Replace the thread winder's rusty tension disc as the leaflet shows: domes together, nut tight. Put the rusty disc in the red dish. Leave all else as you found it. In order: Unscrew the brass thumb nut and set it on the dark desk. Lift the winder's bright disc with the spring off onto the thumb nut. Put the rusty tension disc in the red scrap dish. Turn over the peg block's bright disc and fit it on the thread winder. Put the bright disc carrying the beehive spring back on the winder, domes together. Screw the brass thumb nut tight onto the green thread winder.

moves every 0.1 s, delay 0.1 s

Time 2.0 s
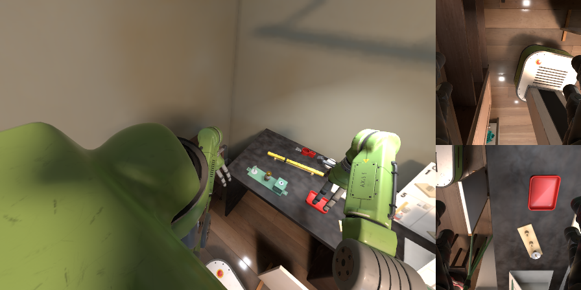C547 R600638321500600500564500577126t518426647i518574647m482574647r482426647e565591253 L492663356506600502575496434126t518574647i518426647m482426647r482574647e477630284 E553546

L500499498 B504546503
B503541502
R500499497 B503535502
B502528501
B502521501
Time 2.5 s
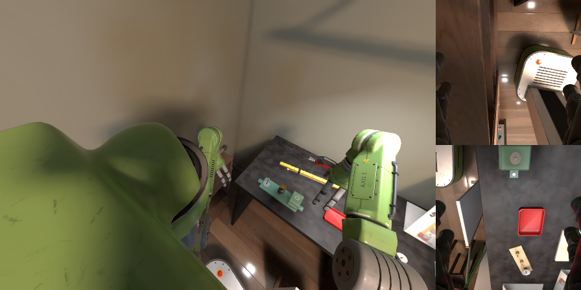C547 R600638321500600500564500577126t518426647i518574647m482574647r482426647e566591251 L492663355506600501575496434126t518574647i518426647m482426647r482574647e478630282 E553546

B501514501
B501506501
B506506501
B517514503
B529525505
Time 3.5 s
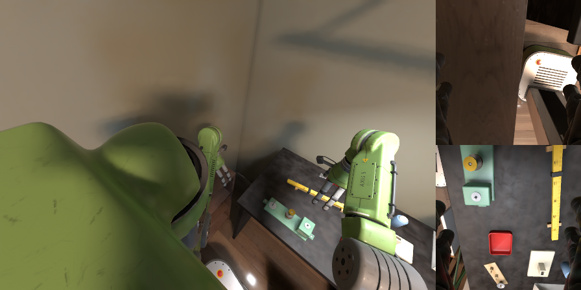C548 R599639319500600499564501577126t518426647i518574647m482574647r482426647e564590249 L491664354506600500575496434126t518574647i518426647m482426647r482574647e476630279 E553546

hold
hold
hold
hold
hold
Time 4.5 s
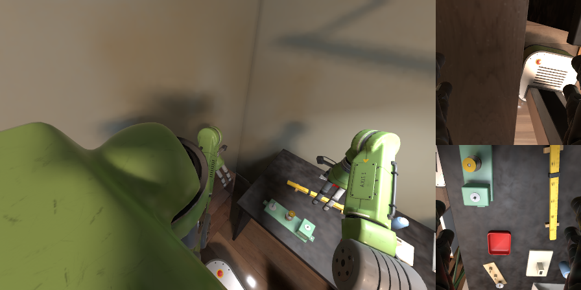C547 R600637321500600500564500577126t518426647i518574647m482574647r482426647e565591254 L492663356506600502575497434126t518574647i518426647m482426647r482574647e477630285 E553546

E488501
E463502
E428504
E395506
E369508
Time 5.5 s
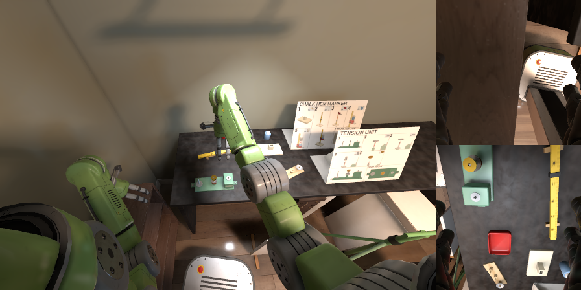C550 R483637368500600500476500597126t518426647i518574647m482574647r482426647e517590300 L391662302502600506598496521126t518574647i518426647m482426647r482574647e440629247 E499550

hold
hold
hold
hold
hold
hold
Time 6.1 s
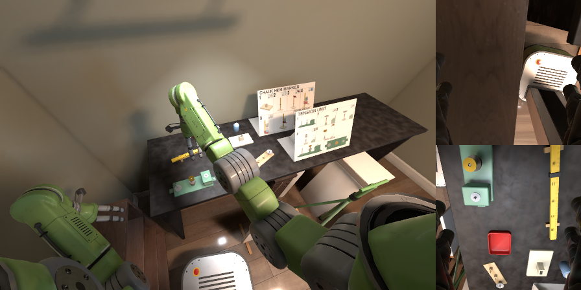C551 R465636365500600500464500593126t518426647i518574647m482574647r482426647e508590302 L383662288502600506594496533126t518574647i518426647m482426647r482574647e438629240 E492550

R505499500505493497500t500501500i500499500m500499500r500501500 L503499500498508503500t500499500i500501500m500501500r500499500
R511499501510484493500t500507500i500494500m500494500r500506500 L504498502495518507500t500493500i500507500m500507500r500493500
R518499502518472487500t500512500i500488500m500488500r500512500 L507498504491532512500t500488500i500512500m500512500r500488500
R524499503524463481500t500511500i500489500m500489500r500511500 L509497505488543515500t500489500i500511500m500511500r500489500
R527498503526458476500t500508499i500490499m500490499r500510499 L510497505485549517500t500491500i500511500m500511500r500489500
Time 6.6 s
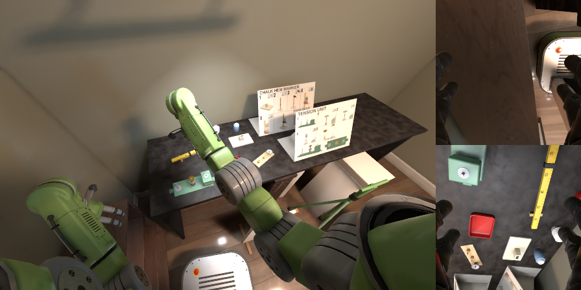C551 R472636367511596525432489573109t518438647i518562647m482562647r482438647e511596292 L385662289487599497599512492109t518562647i518437647m482437647r482563647e442629239 E492550

R528497503526457473500t500506500i500489500m500489500r500511500 L510496506483551517500t500494500i500511500m500511500r500489500
R528497504526458469500t500505500i500489500m500489500r500511500 L510497508482551517500t500496500i500511500m500511500r500489500
R529498504525460466500t500506500i500488500m500488500r500512500 L510497509481550517500t500495500i500511500m500511500r500489500
R501500500500500500500t500507500i500489500m500489500r500511500 L501499500500500500500t500493500i500511500m500511500r500489500
Rt500508500i500488500m500488500r500512500 Lt500492500i500511500m500511500r500489500
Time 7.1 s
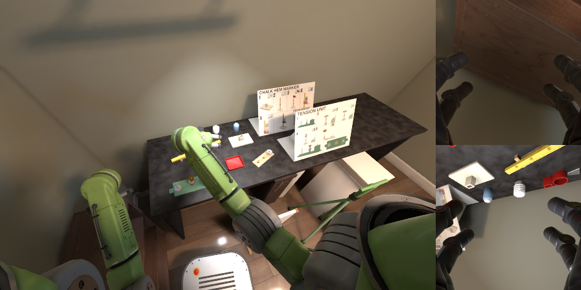C550 R482636371519575563403505523082t518448647i518546647m482546647r482454647e519609276 L387660293461591491566522428082t518553647i518454647m482454647r482546647e445629235 E492550

Rt500508500i500488500m500488500r500512500 Lt500491500i500512500m500512500r500489500
Rt500509500i500488500m500488500r500512500 Lt500491500i500512500m500512500r500488500
Rt500509500i500495500m500495500r500505500 Lt500491500i500510500m500510500r500490500
Rt500509500i500495500m500495500r500505500 Lt500492500i500505500m500505500r500495500
Rt500511500 Lt500489500i500503500m500503500r500496500
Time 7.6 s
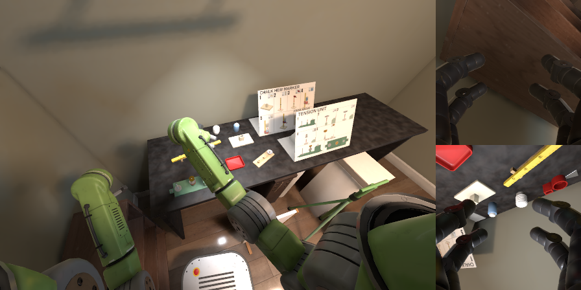C551 R481635370519580557406499533057t518460647i518533647m482533647r482467647e518606278 L387660292466594491576522439055t518540647i518469647m482469647r482532647e445629235 E492550

Rt500505499i500490498m500490498r500510498 Lt500497499i500506499m500506499r500494499
R500500500t500501500i500499500m500499500r500501500 Lt500491498i500516496m500517496r500483496
R501499500501498498500t500502500i500499500m500499500r500501500 L499500504500501500500t500496500i500500499m500500499r500500499
R505498499504493493500i500503501m500503501r500497501 L499500515499503501500i500495501m500495501r500505501
R511498499509485486500t500503500i500502500m500502500r500498500 L499499525496509504500
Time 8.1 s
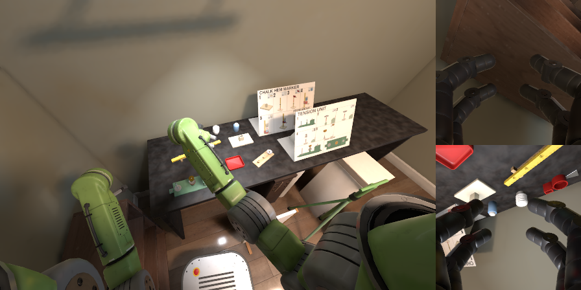C551 R481635370519578559404502529044t518469647i518528647m482528647r482472647e518607277 L386661294466594491575522438038t518529646i518474646m482475646r482525646e444629237 E492550

R517498499515476476500 L501497528491522508500
R522497500519470467500e527528466 L504496526486535512500e499499506
R524495499520468461500 L507496522482543516500e506499494
R525495498519470458500 L509496520479546518500
R524494497519472456500 L510496521476547519500
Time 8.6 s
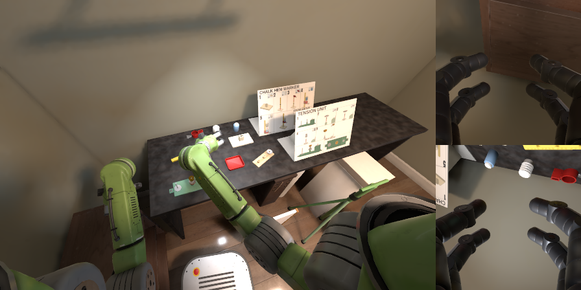C551 R491632371518545588416553490044t518470647i518530646m482530646r482470647e532618261 L387659308442581495522510403042t518529647i518471647m482471647r482529647e444629239 E492550

R523496498518474455500 L511496523475546520500
R523496498517476453500 L513496525474545521500
R522496498517479451500 L514495524474544523500
R520496499517481450500 L516495520473543524500
R519497500517483449500 L518495516472541525500
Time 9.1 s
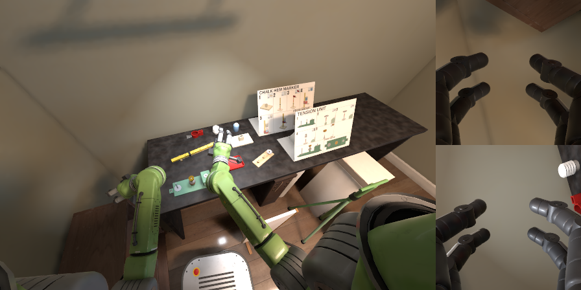C551 R501629372500508600489599492044t518470647i518530646m482530646r482470646e545622246 L392656321420557518453458422042t518529647i518471647m482471647r482529647e445631233 E492550

R518498503516486449500 L518495515472540527500
R519500504516488448500 L519495517472539529500
R521500504515489448500 L520495520473537531500e496496481
R524502500514490448500 L522495524473535533500
R525503494512491448500 L523495526473534535500
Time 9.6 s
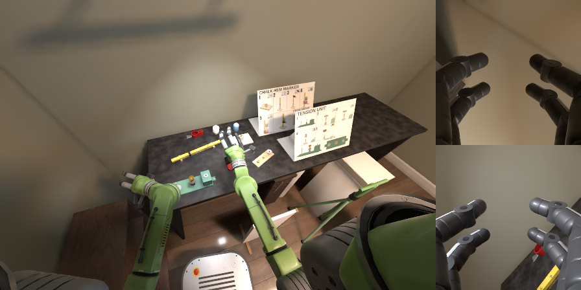C550 R511628373476492597570568522044t518470647i518530646m482530646r482470646e546629238 L403653332420532551459409492042t518529647i518471647m482471647r482529647e444629224 E492550

R526505489511491447500 L524495529474533537500
R524506485511491447500 L524495532476531539500
R522506485511490447500 L524495536477529541500
R520507487509488447500 L522495540478527543500
R520508490508487447500 L519495543479526545500
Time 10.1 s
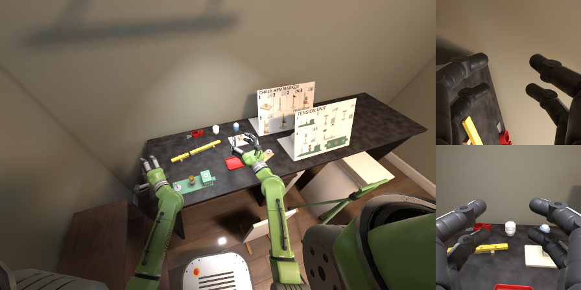C550 R522632367458506591588479542044t518470647i518530646m482530646r482470646e541638234 L415650351441511580535414538042t518529647i518471647m482471647r482529647e444630226 E492550

R520509493507486448500 L513496544480523547500
R520509495506485449500 L505496543481521548500
R521509496505483449500 L494497540482518549500
R522509496503481449500 L483497532482516550500
R523509496502479449500 L474498520483514551500
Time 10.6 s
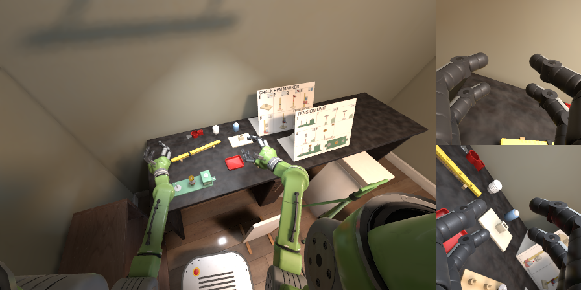C551 R533638363454538580522418552044t518470647i518530646m482530646r482470646e541638243 L417648372467503594594489533042t518529647i518471647m482471647r482529647e445630238 E492550

R523509496500477450500 L471499506483514551500
R523509496498476450500 L474501491483514551500
R523509495496475451500 L484501480484515550500
R523509495493473452500 L498502474485518550500
R523508495490472454500 L511502473486522550500
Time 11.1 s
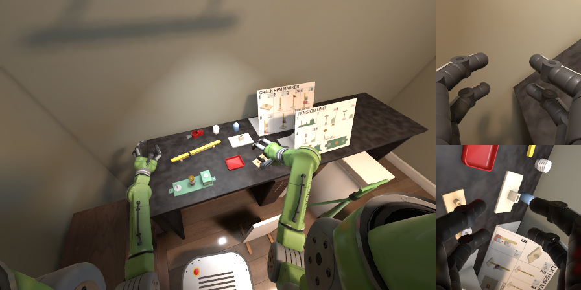C551 R547645361474574562432440543044t518470647i518530646m482530646r482470646e545636257 L409649368488511599567574499042t518529647i518471647m482471647r482529647e445640234 E492550

R524508494487471456500 L523503474488525548500
R521507494486473461500 L530503478490527547500
R515504496488479471500 L535504481491530546500
R507502498491487483500 L537504483493533544500
R502500499495493492500 L538504484495535543500
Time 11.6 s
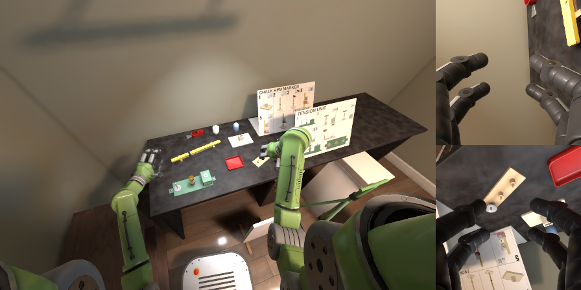C551 R558649358503591540401497514044t518470647i518530646m482530646r482470646e546633268 L425653357518533593482594471042t518529647i518471647m482471647r482529647e448641230 E492550

L538503486496537542500
L537503487498538541500
R499500499 L535504487499540539500
L533504487500542538500
L531503487501543537500
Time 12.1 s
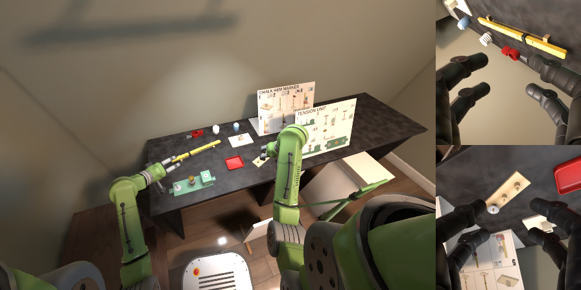C551 R558649358505592539401500512044t518470647i518530646m482530646r482470646e546632269 L444656349541559570415552506042t518529647i518471647m482471647r482529647e445640236 E492550

L529503486501544535500
L527504485501546534500
L524503485501547532500
L521503487501547530500
L519503491501548529500
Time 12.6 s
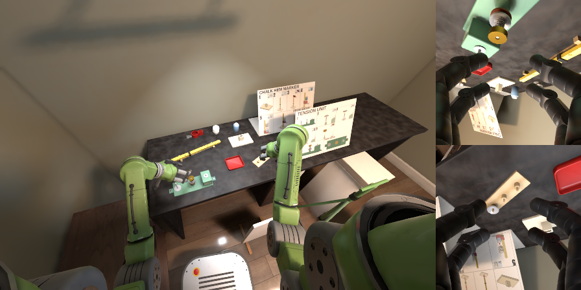C551 R558649358505592539401500512044t518470647i518530646m482530646r482470646e546632269 L456660341541583537432500574042t518529647i518471647m482471647r482529647e443638248 E492550

L516502496500549528500
L514502500499549527500
L513502503498549526500
Re500501501 L512503504496549525500e515479531
L510502503495544522500
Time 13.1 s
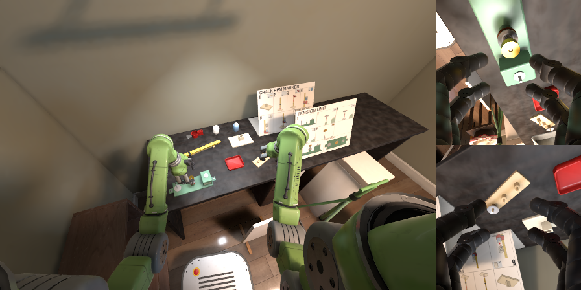C551 R558649358505592539401500512044t518470647i518530646m482530646r482470646e546633269 L462662340516598508517489598042t518529647i518471647m482471647r482529647e447631264 E492550

L508501502495533517500
L505501501496521511500
L502499500498510505500
hold
hold
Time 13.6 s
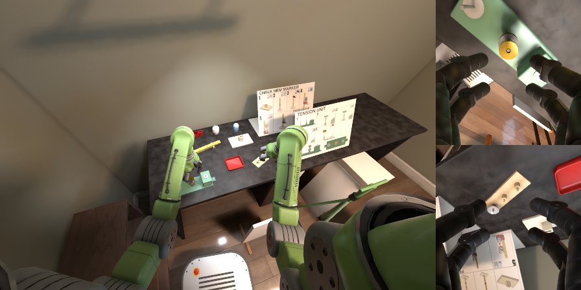C551 R558650358504592539401500512044t518470647i518530646m482530646r482470646e546634269 L464663341500600499551501586042t518529647i518471647m482471647r482529647e451627270 E492550

hold
hold
hold
R499499498 L499499498
hold
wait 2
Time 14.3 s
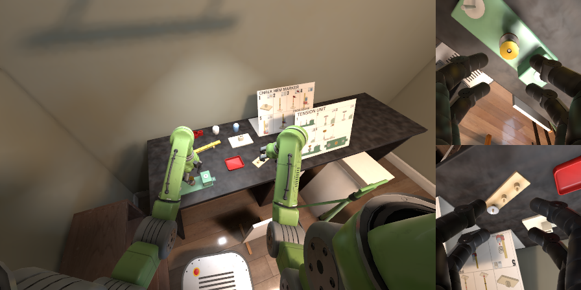C551 R558650358504592539401500512044t518470647i518530646m482530646r482470646e546634269 L464663341500600500551500586042t518529647i518471647m482471647r482529647e451627270 E492550

L501508497
L503516497
R500499499 L504523496e501511494
L504525496
L503523496
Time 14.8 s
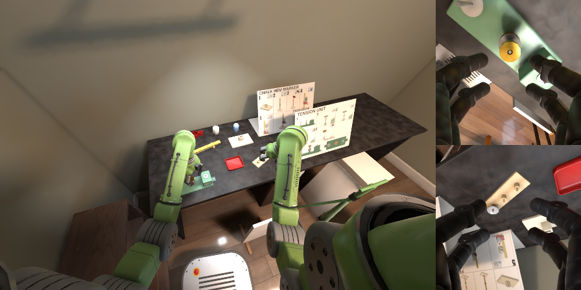C551 R558650358504592539401500512044t518470647i518530646m482530646r482470646e546634269 L465670340500600499550501586042t518529647i518471647m482471647r482529647e451632267 E492550

L502515498
L500507499
hold
hold
hold
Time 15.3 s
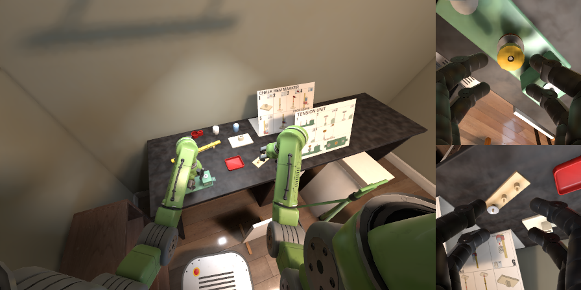C551 R558650358504592539401500512044t518470647i518530646m482530646r482470646e546634269 L466676339500600500550500586042t518529647i518471647m482471647r482529647e451634266 E492550

L500501500500499500500t500494500i500506500m500506500r500494500
L499501501t500488500i500511500m500511500r500489500
L499501501500499500500t500488500i500512500m500512500r500488500
L499500500500498500500t500498499i500503499m500503499r500497499
Lt500495497i500508497m500507497r500493497
Lt500490495i500515493m500513494r500487494
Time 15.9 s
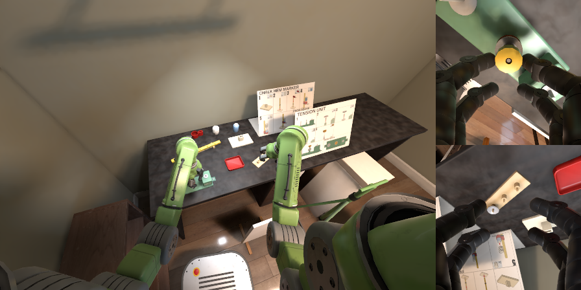C551 R558650358504592539401500512044t518470647i518530646m482530646r482470646e546634269 L466677340500600499548501587025t518521647i518479647m482481646r482519646e451633267 E492550

L499499499501499500500t500486495i500519493m500517493r500483493
L499499500501494500500
L500498503500474500500t500484495i500520493m500508497r500492497
L500498506500452500500t500484494i500521492m500508497r500492497
L499499508500439500500i500520492
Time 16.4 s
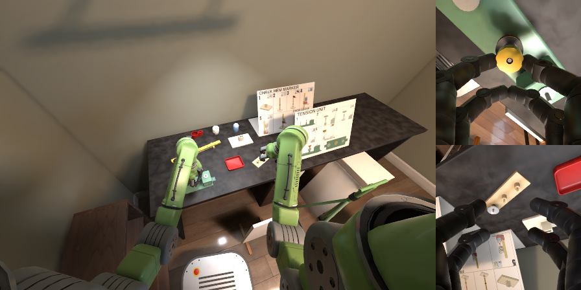C551 R558650358504592539401500512044t518470647i518530646m482530646r482470646e545634269 L466677341500600499527501596021t518519646i518482646m482494641r482506641e451632268 E492550

L496499508500436500500
L494499506500436500500
L492499504500436501500
L491499502500436501500
R499498498 L490499500500435500500
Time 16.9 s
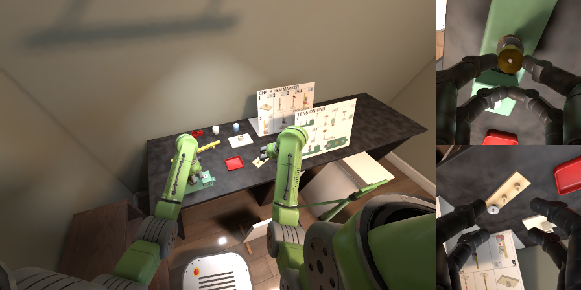C551 R558650357504592539401500512044t518470647i518530646m482530646r482470646e545633268 L465677345500600500426500567021t517520646i518482646m482494641r482506641e451627270 E492550

L490499498500436500500e497495500
L490499495499436500500e497497499
Re500500501 L491499494499436500500e497495498
L491500493500436500500
L493500492500437500500
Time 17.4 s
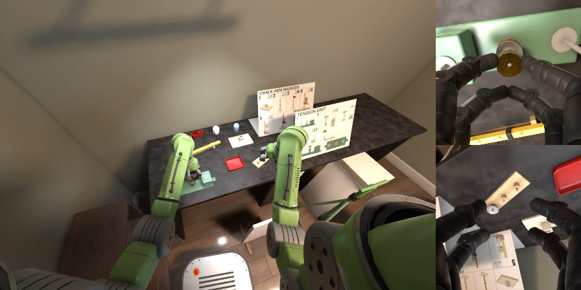C551 R558650357505592539401500512044t518470647i518530646m482530646r482470646e546634268 L460677345500600500408500462020t517519646i518482646m482494641r482506641e450625269 E492550

L494499490500436500500
L496499488500436499500t501485494i499520492
L498499488500436499500i499521491
L501500488499437500500i499522491
L503499488499437500500i498523491
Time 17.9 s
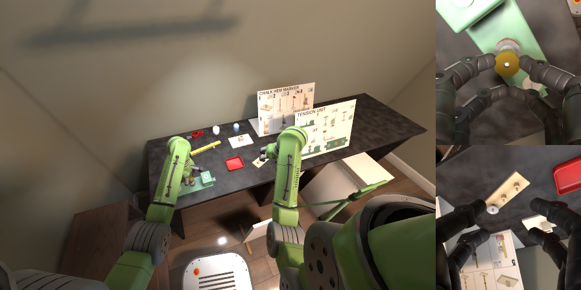C551 R558650357504592539401500512044t518470647i518530646m482530646r482470646e546634268 L458677342500600501494501400020t518517646i518480646m482494641r482506641e449621264 E492550

L505499489500436499500i498523491
L507500490500436499500t501488495i498523491e501496494
L508499492499437499500i498523491
L509499493499437499500i498523491
L510499495500437500500i498523491
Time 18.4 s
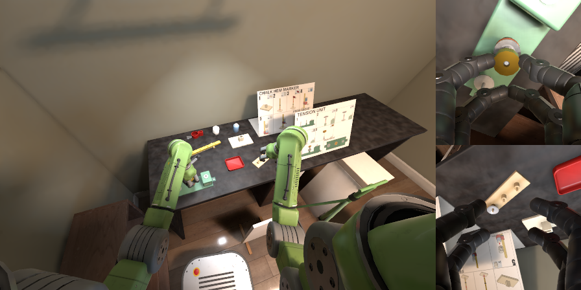C551 R558650358504592539401500512044t518470647i518530646m482530646r482470646e546634269 L460677338500600500587500451020t519517646i518480646m482494641r482506641e449617261 E492550

L510499497500441500500i498523491
L507499497500461500500i498523491
Li498524491
L501499498500497499500i498523490
Li499523490
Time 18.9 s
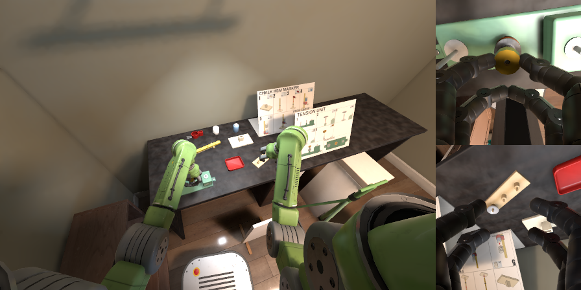C551 R558650357504592539401500512044t518470647i518530646m482530646r482470646e546634268 L463677338499600500599501517020t519517646i518481646m482494641r482506641e450614261 E492550

L500499498500500500500i499523491
Li499522491
hold
hold
L501499498500501499500t499488495i499519493m500507497r500493497
